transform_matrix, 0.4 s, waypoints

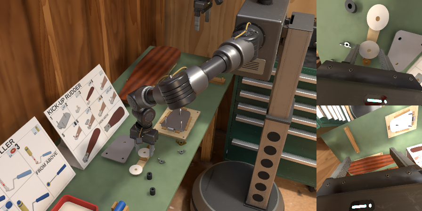R 329 -63 417, 0 0 -100, 13 99 0, 110. L 385 514 57, 0 0 -100, 100 -2 0, 55. Base. Camera -91 1532 1124, 30 -75 -59, -93 -38 0
right matrix: -0.992 0.126 -0.002 0.329 0.126 0.992 -0.002 -0.063 0.001 -0.002 -1.000 0.417; gripper: 0.110
left matrix: 0.023 1.000 0.004 0.385 1.000 -0.023 -0.003 0.514 -0.003 0.004 -1.000 0.057; gripper: 0.055
base: 0.000 0.000 0.000

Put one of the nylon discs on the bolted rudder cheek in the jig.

right matrix: -0.835 0.550 0.004 0.379 0.550 0.835 0.002 -0.139 -0.002 0.004 -1.000 0.342
left matrix: 0.022 1.000 -0.001 0.379 1.000 -0.022 -0.002 0.450 -0.002 -0.001 -1.000 0.121; gripper: 0.045
